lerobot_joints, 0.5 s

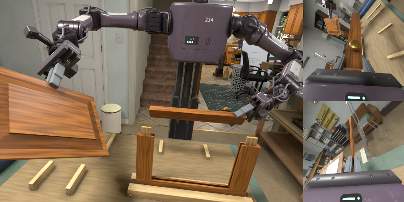R joints 90 79 -100 90 -11 4 -48, 686 -416 367, 89 25 -37, -5 -76 -65, 5. L joints 9 63 -38 113 -19 13 -18, 475 100 216, 45 -84 -31, -52 4 -85, 49. Torso joints 849. Base. Camera 1075 -174 495, -93 -4 -36, -6 100 5
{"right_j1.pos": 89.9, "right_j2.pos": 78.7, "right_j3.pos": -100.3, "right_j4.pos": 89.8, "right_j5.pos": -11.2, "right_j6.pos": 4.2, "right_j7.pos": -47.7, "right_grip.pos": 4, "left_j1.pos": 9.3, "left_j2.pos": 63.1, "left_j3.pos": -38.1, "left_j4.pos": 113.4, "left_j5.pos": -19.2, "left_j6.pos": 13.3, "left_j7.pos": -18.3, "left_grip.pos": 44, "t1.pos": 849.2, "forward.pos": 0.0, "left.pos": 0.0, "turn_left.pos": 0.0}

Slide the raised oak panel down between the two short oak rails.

{"right_j1.pos": 103.8, "right_j2.pos": 68.8, "right_j3.pos": -102.6, "right_j4.pos": 79.3, "right_j5.pos": -29.2, "right_j6.pos": 17.1, "right_j7.pos": -62.3, "right_grip.pos": 0, "left_j1.pos": 7.1, "left_j2.pos": 62.8, "left_j3.pos": -37.4, "left_j4.pos": 113.3, "left_j5.pos": -7.0, "left_j6.pos": 19.0, "left_j7.pos": -32.7, "left_grip.pos": 35, "t1.pos": 849.7, "forward.pos": 0.0, "left.pos": 0.0, "turn_left.pos": 0.0}
